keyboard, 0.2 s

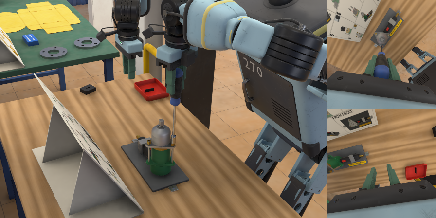R -100 637 1288, 0 100 0, -45 0 89, 31. L 42 543 1019, -2 100 1, 65 1 76, 29. Base. Camera 849, 1 51 86, 100 -2 0

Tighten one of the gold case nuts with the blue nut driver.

L> w1 e23 x29
